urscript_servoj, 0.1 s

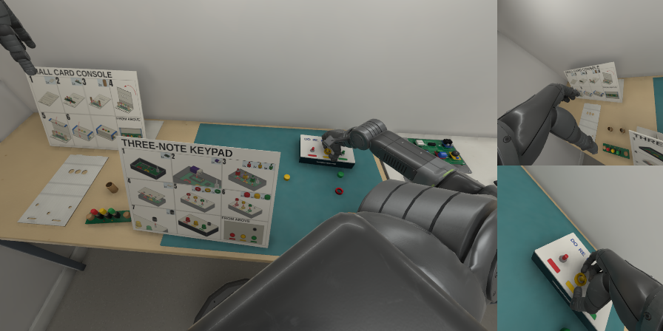R joints -37 56 29 97 49 -46 21, 309 -596 36, 0 0 -100, 91 -41 0, 19, tips 16 23 107, 17 69 108, 6 45 63, -10 42 56, -22 42 51. L joints 88 1 -33 65 27 -108 31, 601 59 467, 0 0 -100, -100 0 0, 96, tips 15 12 123, 21 -106 124, 4 -106 125, -13 -107 122, -28 -104 102. Torso joints 361. Base. Head -35 52. Camera 54 -46 644, 50 -35 -79, -57 -82 0
servoj([-0.6471, 0.9733, 0.4991, 1.7011, 0.8479, -0.7968, 0.3645]) # right
rq_move(205) # right
set_thumb([0.016, 0.023, 0.107]) # right
set_index([0.017, 0.069, 0.108]) # right
set_middle([0.006, 0.045, 0.063]) # right
set_ring([-0.010, 0.042, 0.056]) # right
set_little([-0.022, 0.042, 0.051]) # right
servoj([1.5369, 0.0176, -0.5744, 1.1381, 0.4685, -1.8930, 0.5367]) # left
rq_move(0) # left
set_thumb([0.015, 0.012, 0.123]) # left
set_index([0.021, -0.106, 0.124]) # left
set_middle([0.004, -0.106, 0.125]) # left
set_ring([-0.013, -0.107, 0.122]) # left
set_little([-0.028, -0.104, 0.102]) # left
set_torso([0.361])
set_base([0.000, 0.000, 0.0000])
set_head([-0.6123, 0.9124])

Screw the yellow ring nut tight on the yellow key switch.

servoj([-0.7361, 1.0906, 0.4933, 1.5819, 1.3204, -0.6478, -0.1892]) # right
rq_move(209) # right
set_thumb([0.017, 0.025, 0.107]) # right
set_little([-0.021, 0.041, 0.051]) # right
set_base([0.000, 0.000, 0.0001])
